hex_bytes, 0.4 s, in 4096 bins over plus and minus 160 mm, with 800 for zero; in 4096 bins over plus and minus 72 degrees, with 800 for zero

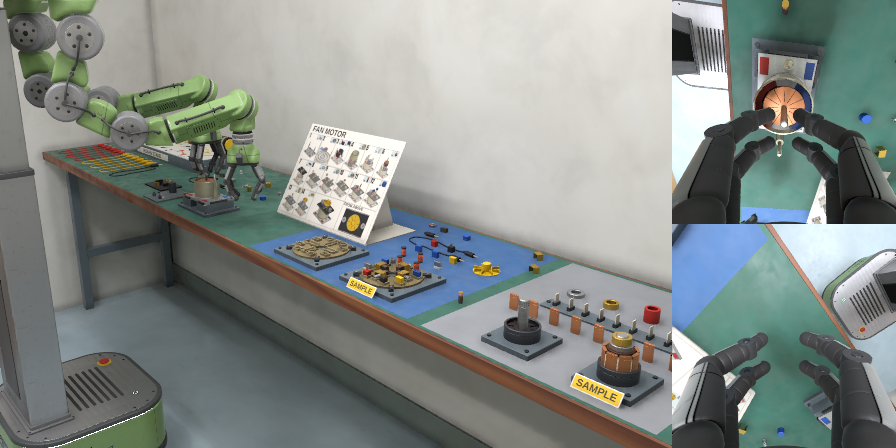R -268 533 1964, -1 100 0, -100 -1 -1, 34, tips 19 -25 147, 18 25 147, -18 25 147, -18 -25 147. L -410 513 2184, 1 100 0, 72 -1 69, 18, tips 19 17 146, 18 -17 147, -18 -17 146, -18 18 146. Base. Camera 641, 0 30 95, 100 2 0

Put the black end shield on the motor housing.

800800800800800800BAF80080080080080080080080080080080080081D8036FC8018017F2D8D8008008008007F0801800802804800803805800800800
